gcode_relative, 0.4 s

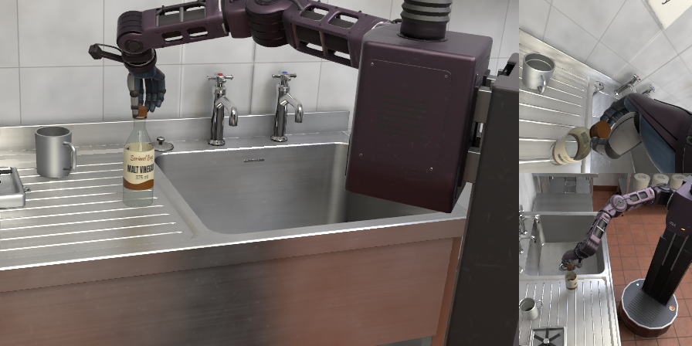R 655 -290 1105, 0 0 -100, 27 -96 0, 28, tips 16 20 104, 18 61 106, 3 59 105, -10 53 102, -23 55 92. Camera -148 1096 1584, 33 -87 -35, -92 -38 8

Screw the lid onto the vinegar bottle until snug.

G91 G1 X0.0 Y0.0 Z0.0 A0.0 B0.0 C0.0 S43.8
M100 (thumb) -1.8 -4.1 0.1
M100 (index) 0.0 2.2 -0.7
M100 (middle) 0.0 3.0 0.1
M100 (ring) 0.0 6.0 0.0
M100 (little) 0.0 8.3 0.2
